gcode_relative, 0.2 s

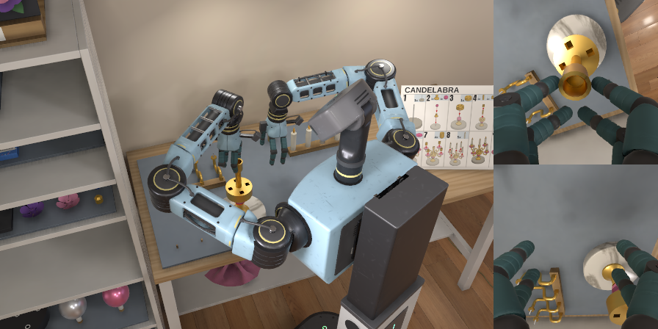R 462 -139 178, 4 9 -100, -91 42 0, 88, tips 19 -52 131, 19 52 132, -19 51 131, -19 -52 132. L 441 52 255, 2 0 -100, -66 75 -1, 33, tips 18 24 130, 19 -24 131, -19 -11 126, -19 10 126. Base. Camera -455 731 1285, 57 -47 -68, -65 -76 -3

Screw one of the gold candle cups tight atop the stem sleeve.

T1 G91 G1 X0.0 Y0.0 Z0.0 A0.0 B0.0 C0.0 S88.7
T2 G91 G1 X-7.5 Y3.4 Z-0.8 A0.0 B0.2 C22.8 S33.1
T2 M100 (middle) 0.0 -7.4 3.0
T2 M100 (ring) 0.0 8.6 3.0
